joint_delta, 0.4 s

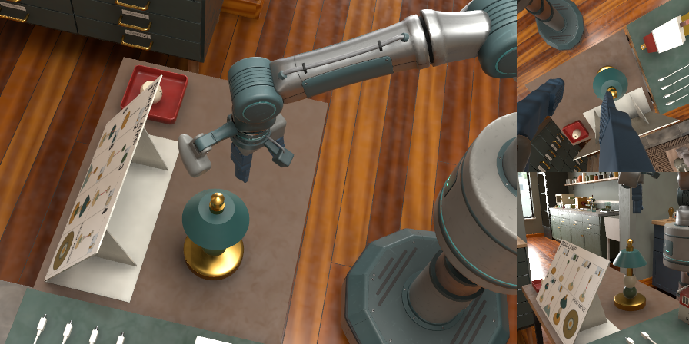R joints -45 36 74 0 70 65, 479 452 1150, -1 0 -100, 35 94 0, 60. Torso joints 260. Base. Camera 187 976 2241, 22 -43 -88, -81 -58 8

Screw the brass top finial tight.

R500479521500505500500
